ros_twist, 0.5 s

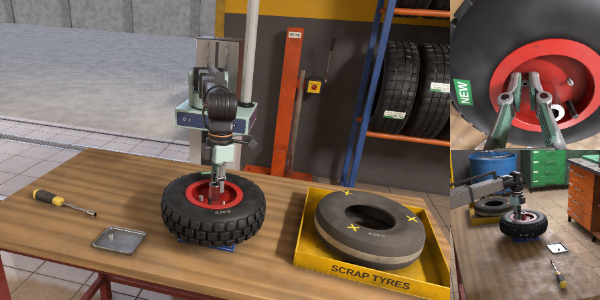R 795 241 122, 1 0 -100, 81 59 1, 9. Base. Camera 1614 427 586, -90 -19 -39, -23 97 5

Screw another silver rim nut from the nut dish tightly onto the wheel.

twist: {linear: {x: 0.000, y: 0.000, z: 0.000}, angular: {x: 0.00, y: 0.00, z: -2.18}}
gripper: {position: 0.000}
cmd_vel: {linear: {x: 0.000, y: 0.000}, angular: {z: 0.000}}
